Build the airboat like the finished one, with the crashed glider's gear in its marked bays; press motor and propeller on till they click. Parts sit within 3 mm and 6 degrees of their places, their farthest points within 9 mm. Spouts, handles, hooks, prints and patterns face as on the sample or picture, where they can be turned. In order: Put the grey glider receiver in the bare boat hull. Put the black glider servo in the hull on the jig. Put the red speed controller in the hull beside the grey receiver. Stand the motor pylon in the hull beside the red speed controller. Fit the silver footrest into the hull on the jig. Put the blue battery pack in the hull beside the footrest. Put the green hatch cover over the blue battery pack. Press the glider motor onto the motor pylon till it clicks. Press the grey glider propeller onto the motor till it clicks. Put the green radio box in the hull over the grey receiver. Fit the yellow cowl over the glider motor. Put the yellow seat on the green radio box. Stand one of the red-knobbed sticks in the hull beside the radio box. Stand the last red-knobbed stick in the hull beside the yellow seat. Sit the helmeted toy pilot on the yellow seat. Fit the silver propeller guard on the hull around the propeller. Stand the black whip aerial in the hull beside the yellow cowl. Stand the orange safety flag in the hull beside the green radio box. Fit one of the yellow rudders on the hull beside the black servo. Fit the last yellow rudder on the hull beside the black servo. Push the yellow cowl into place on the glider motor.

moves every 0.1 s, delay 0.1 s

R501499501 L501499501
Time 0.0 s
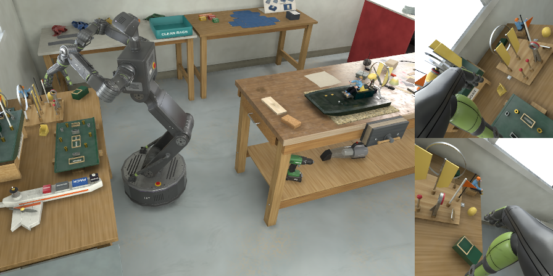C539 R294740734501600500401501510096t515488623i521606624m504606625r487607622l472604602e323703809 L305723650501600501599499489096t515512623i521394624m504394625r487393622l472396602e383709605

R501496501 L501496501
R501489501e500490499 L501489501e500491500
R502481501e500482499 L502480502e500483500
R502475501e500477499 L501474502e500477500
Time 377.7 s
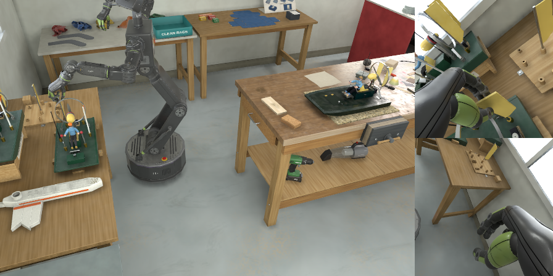C539 R309733882500600498452499412023t515528624i524566625m506566625r490540566l478539560e386701932 L295750653496600500595504530013t515468625i524440625m506439626r490459563l478461558e394716667

L500497501r500500502
L501488501
L500478501t500502500i500497500m500498500
L497470504
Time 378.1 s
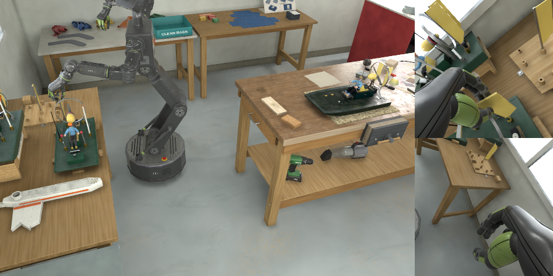C539 R309733882500600498452499412023t515528624i524566625m506566625r490540566l478539560e386701932 L295748653496600500595504530013t515468625i524440625m506439626r490459566l478461559e394716667

L490468509m500498500
L474477520e468497502
L458489532500500499500e456497504
L449498538e449495508
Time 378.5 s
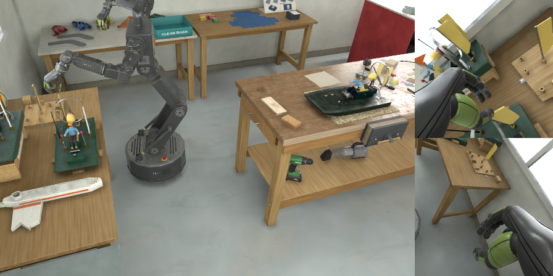C539 R309733882500600498452499412023t515528624i524566625m506566625r490540566l478539560e386700932 L290737657496600500595504530018t515469625i524437625m506437626r490459566l478461559e386716667

L448502539500499499500e447496511
L449504539500499499500
L450506539
L451509538500499500500
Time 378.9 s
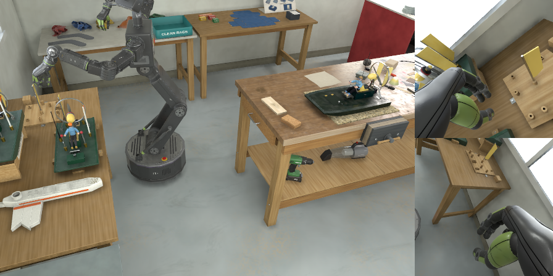C539 R309733882500600498452499412023t515528624i524566625m506566625r490540566l478539560e386700932 L268738674498600501595501531018t515470625i524437625m507437626r490459566l478461559e364714671

L451510537500499500500
L454513535
L460515532500500500500
L472517522
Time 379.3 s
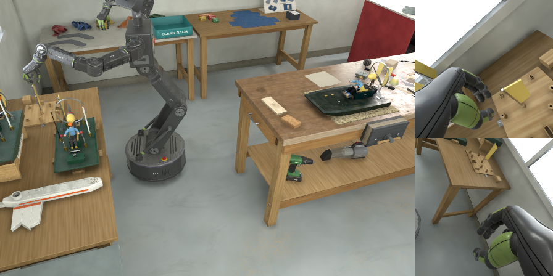C539 R309733882501600498452499412023t515528624i524566625m506566625r490540566l478539560e386700932 L247743689500600501595500532018t515470625i524437625m507437626r490459566l478461559e343714683

L484516512
L495510504
hold
hold
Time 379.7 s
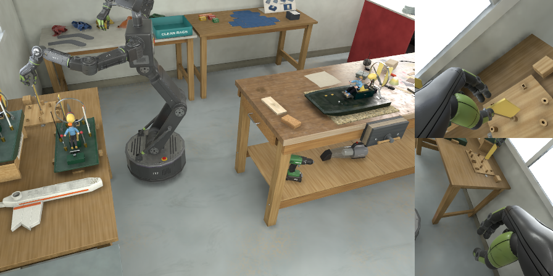C539 R309733882500600498452499412023t515528624i524566625m506566625r490540566l478539560e386700932 L238749696500600501595500532018t515470625i524437625m507437626r490459566l478461559e335717689

L501499499
hold
L501500500
L501505501500499500500
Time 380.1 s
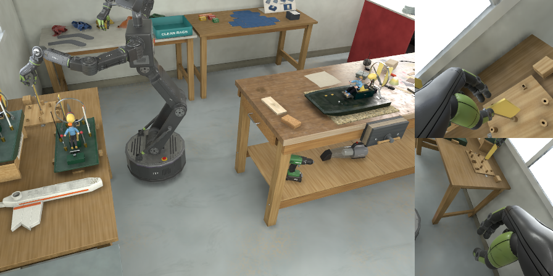C539 R309733882500600498452499412023t515528624i524566625m506566625r490540566l478539560e386700932 L238749696500600501595500532018t515470625i524437625m507437626r490459566l478461559e335717689

L501510501500499499500
L501513501
L501514500t500494500i500505500m500506500
L501512500e501503499
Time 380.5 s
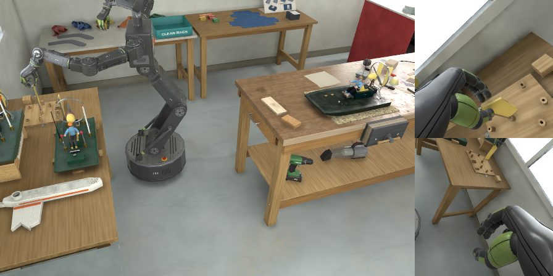C539 R309733882500600498452499412023t515528624i524566625m506566625r490540566l478539560e386700932 L238753697501600501595499533018t515470625i524437625m507437626r490459566l478461559e335718689

L501508500t500494500i500505500m500506500e502500499
L501503500t500494500i500505500m500506500
Lt500495500i500505500m500506500
Lt500494500i500506500m500506500
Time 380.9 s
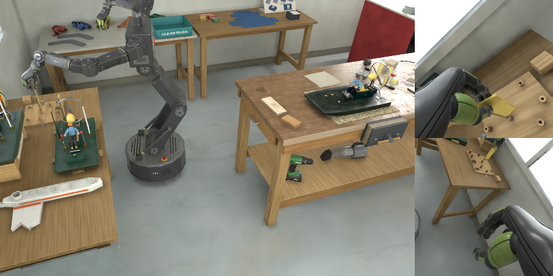C539 R309733882500600498452499412023t515528624i524566625m506566625r490540566l478539560e386700932 L238757697500600501595499533004t515463625i524443626m507444626r490459566l478461559e335719689

Lt500496499i500501500m500502499
Lt501491497i499502499m499503498r500500499
Lt501487495i498504498m499505497r500500497l501500497
Lt501486495i498506497m499507496
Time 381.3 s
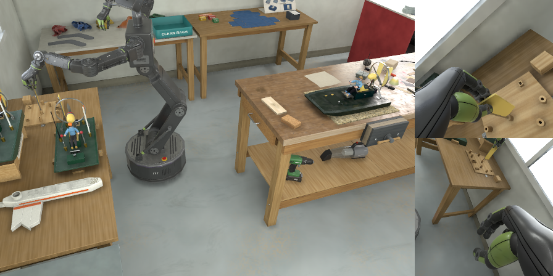C539 R309733882500600498452499412023t515528624i524566625m506566625r490540566l478539560e386700932 L238757697501600501595499533000t515461625i524445626m506446626r490459565l478461559e335719689

Lr500500497
L502498499r500500497l501499498
L502491499l501499498
L501484499r500500497l500500498
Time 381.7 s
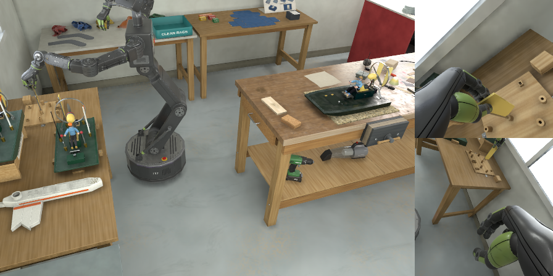C539 R309733882501600498452499412023t515528624i524566625m506566625r490540566l478539560e386700932 L238757697501600501595499533000t515460625i523445625m506446626r490459562l479460556e335719689

L501479500l500500498
L503478499r500500497l500500498
L514480495
L528483489r499499498l500499498
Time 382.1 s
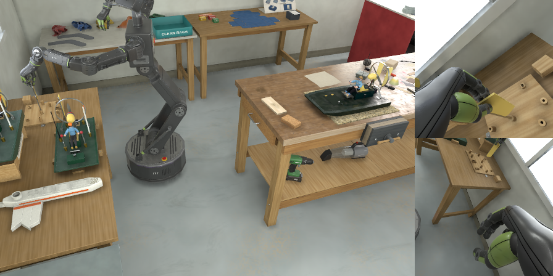C539 R309733882500600498452499412023t515528624i524566625m506566625r490540566l478539560e386700932 L238750697500600501595499532000t515460625i523445625m506446626r491460559l479460553e335716689

L542487481
L552491475
L556492472r500499499l500499499
L556490472
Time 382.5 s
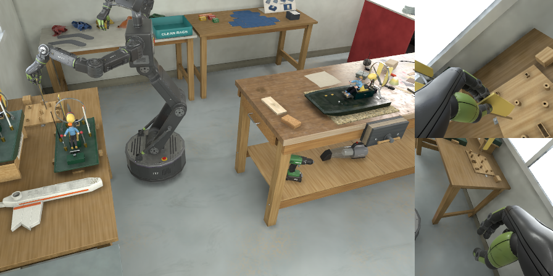C539 R309733882501600498452499412023t515528624i524566625m506566625r490540566l478539560e387700932 L254745690500600501595500533000t515460625i523445625m506446626r490459557l478459551e349716678

L556489472
L555488472
L555488472501500499500
L556489472
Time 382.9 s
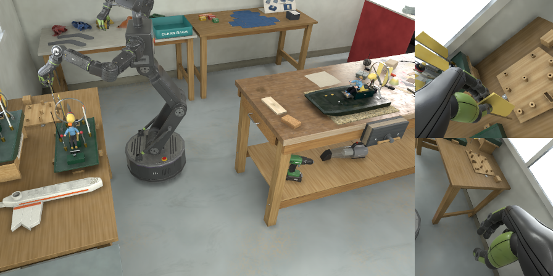C539 R309733882500600498452499412023t515528624i524566625m506566625r490540566l478539560e386700932 L277740678500600501595500533000t515460625i523445625m506446626r490458556l478458551e371716669

L557492472
L557495474501501500500
L553500477
L547506480e547502506
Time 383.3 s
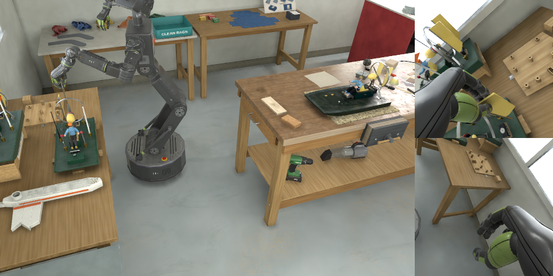C539 R309733882500600498452499412023t515528624i524566625m506566625r490540566l478539560e386700932 L301737666500600501595500532000t515460625i523445625m506446626r490458556l478458551e395715667

L534511486501500499500e535504506
L520513492e522503504
L508508497
hold
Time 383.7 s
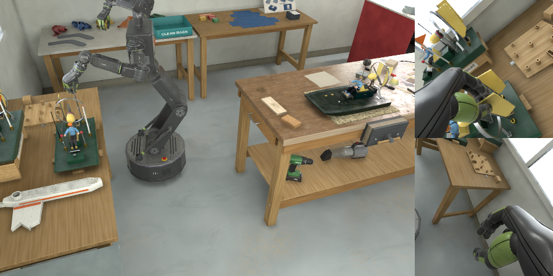C539 R310733882500600498452499412023t515528624i524566625m506566625r490540566l478539560e386701932 L316741660500600503595499532000t515460625i523445625m506446626r490458556l478458551e411716669

hold
hold
hold
hold
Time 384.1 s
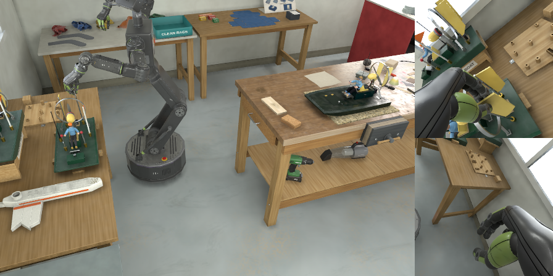C539 R309733882500600498452499412023t515528624i524566625m506566625r490540566l478539560e386700932 L317742659500600503595499532000t515460625i523445625m506446626r490458556l478458551e412716669

L500500500500502500500
L500500500500504500500
L501500500500505500500
L501500501500505500500
L501501501500504500500
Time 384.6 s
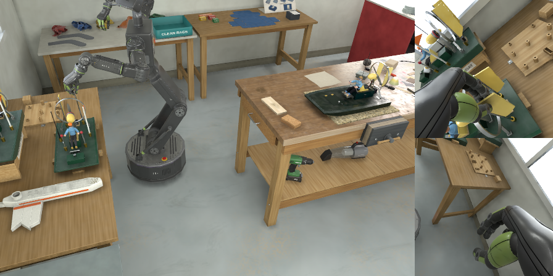C539 R309733882500600498452499412023t515528624i524566625m506566625r490540566l478539560e386700932 L317742659500600503596499527000t515460625i523445625m506446626r490458556l478458551e412716669

L500502500
L500501500
Lt500488496i499505499r500499499
hold
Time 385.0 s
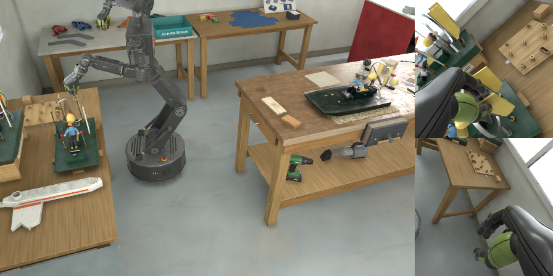C539 R309733882500600498452499412023t515528624i524566625m506566625r490540566l478539560e386700932 L317743659500600503597499524000t515460625i523445625m506446626r490458556l478458551e412716670

hold
hold
hold
L499499501
hold
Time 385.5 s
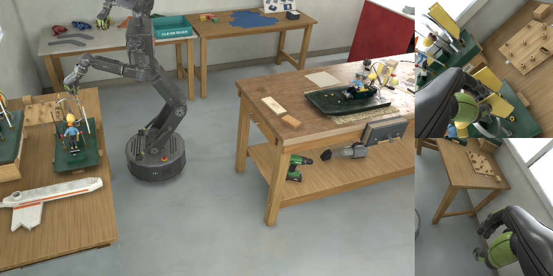C539 R309733882500600498452499412023t515528624i524566625m506566625r490540566l478539560e386700932 L317743659500600503597499524000t514460625i523445626m506446626r490457556l478458551e412716669

hold
hold
L499500503
L497501504
L497502504
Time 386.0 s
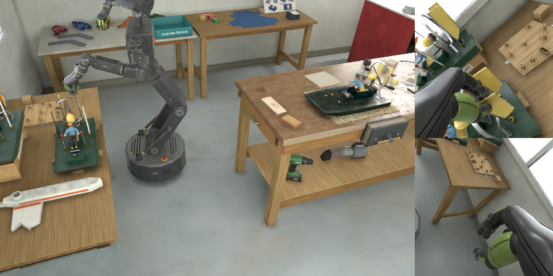C539 R309733882500600498452499412023t515528624i524566625m506566625r490540566l478539560e386700932 L317743660500600503597499524000t514460625i523445626m506446626r490457556l478458551e412716669

hold
hold
L500500501
hold
hold
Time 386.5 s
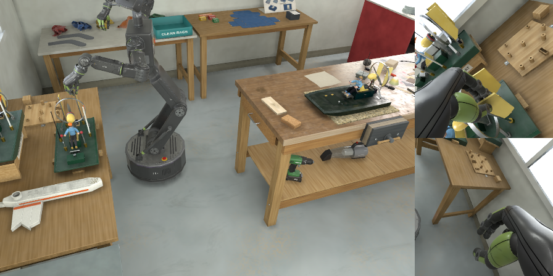C539 R309733882500600498452499412023t515528624i524566625m506566625r490540566l478539560e386700932 L316744661500600503597499524000t514460625i523445626m506446626r490457556l478458551e412716669

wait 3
L500500500
L500502500
L501503500500500501500
L503503499501500502500
